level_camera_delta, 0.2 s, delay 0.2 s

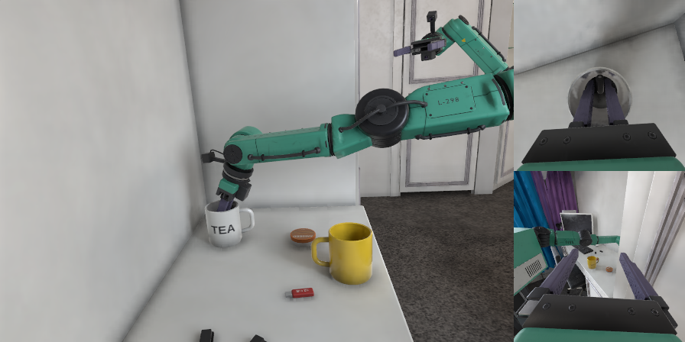R 434 9 1059, -66 7 -75, -74 10 66, 80. L -128 379 820, -40 91 14, 34 0 94, 19. Camera 420, -2 29 96, 100 9 0

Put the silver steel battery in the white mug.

R500500500500500500500 L500483499502500506500
